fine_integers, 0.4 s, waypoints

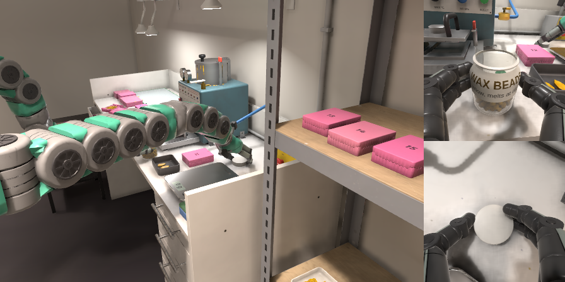R 1034 -79 20, 66 9 -74, 26 -96 12, 42, tips 0 -34 145, 12 19 146, -12 31 146. L 854 230 44, 89 -43 -14, -44 -90 0, 56, tips 0 37 145, 12 -35 146, -12 -36 146. Camera 191 -751 542, 67 64 -39, 68 -73 -4
103406,-7913,2005,28856,4554,11169,4177,0,-3371,14506,1151,1925,14643,-1152,3105,14638,85440,23004,4439,21224,-4876,18365,5577,0,3737,14511,1152,-3529,14646,-1151,-3572,14626

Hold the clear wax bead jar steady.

103312,-7933,2510,28856,4556,11172,2723,0,-2574,14356,1152,1285,14378,-1152,2439,14489,85440,23006,4444,21224,-4875,18366,4129,0,561,13524,1151,-957,13966,-1152,-1000,13941
